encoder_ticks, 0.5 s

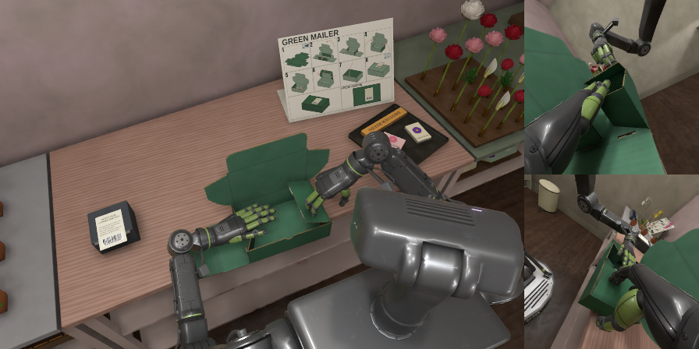R joints 34 30 -23 116 79 -96 -33, 386 -107 933, 0 7 -100, 6 100 7, 72, tips 15 4 124, 24 90 125, 6 91 125, -10 40 66, -21 39 60. L joints 17 22 -9 87 95 -85 -69, 422 106 831, -7 -59 -81, -14 81 -57, 28, tips 51 -105 75, 27 -143 97, 5 -153 102, -17 -145 97, -40 -124 84. Torso joints 408. Base. Camera -68 207 1806, 58 -17 -80, -35 -93 -6
2433,2395,1788,3369,2944,953,1675,72,15,4,124,24,90,125,6,91,125,-10,40,66,-21,39,60,2245,2300,1942,3036,3134,1084,1265,28,51,-105,75,27,-143,97,5,-153,102,-17,-145,97,-40,-124,84,408,0,0,2048

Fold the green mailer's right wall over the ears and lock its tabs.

2418,2369,1734,3336,2880,984,1646,42,16,29,122,23,77,124,6,77,124,-10,40,63,-21,39,57,2245,2298,1940,3025,3135,1081,1266,29,51,-105,75,27,-144,96,4,-154,102,-17,-145,97,-40,-124,83,408,0,0,2048
